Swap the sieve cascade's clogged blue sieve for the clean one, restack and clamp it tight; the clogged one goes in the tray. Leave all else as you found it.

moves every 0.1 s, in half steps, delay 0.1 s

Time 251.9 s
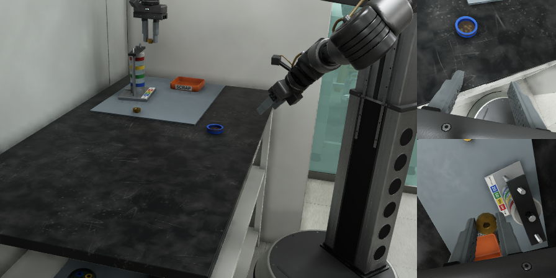C523 R450586666500600499404500528027e498490694 L550616579453576545569500572062e582542484

R445508602502448502500
R458512580502456502500
R473514549500468502500
R486512525500480502500
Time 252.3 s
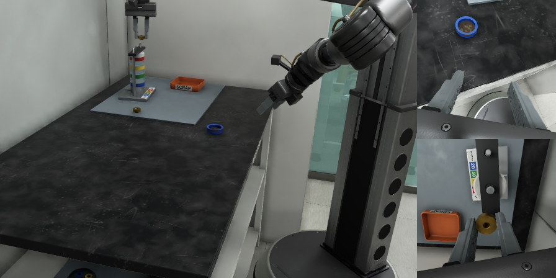C523 R440588687500600500400500492027e496492690 L550616579453576545569500572062e582542484

hold
hold
hold
hold
R500506500500492500500
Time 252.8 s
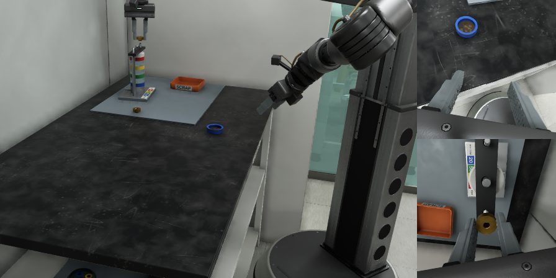C523 R439589688500600500401500488027e496492690 L550616579453576545569500572062e582542484

R500510500500486500500
R500512498500488500500
R502510498
R502510500
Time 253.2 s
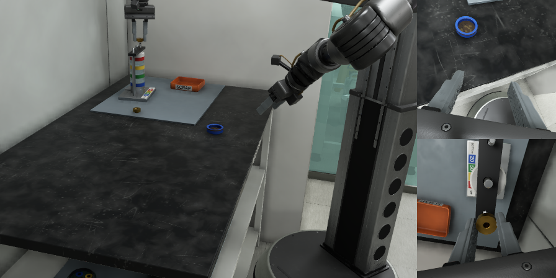C523 R439591687500600500402500481027e495493689 L550616579453576545569500572062e582542484

R500506500
hold
hold
R500504500
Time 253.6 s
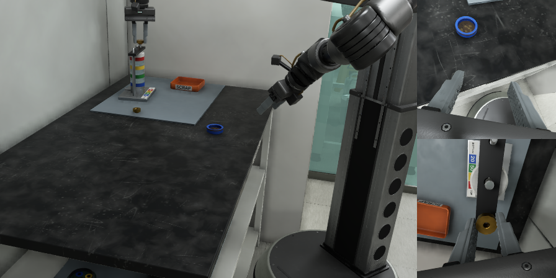C523 R439592688500600500402500481027e495494689 L550616579453576545569500572062e582542484

R500510500
R500512500
R500512500500504500500
R500506500500524500500
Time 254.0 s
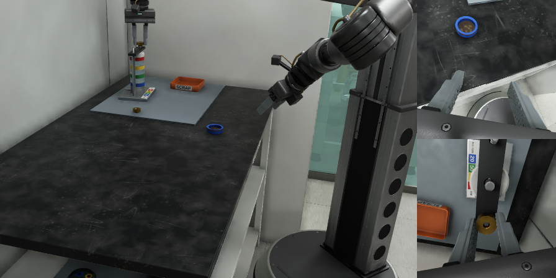C523 R439594687500600500402500481027e495495688 L550616579453576545569500572062e582542484

R498504500500550500500
R498504500500580500500
R498504500502600500500
R498504500500608500500
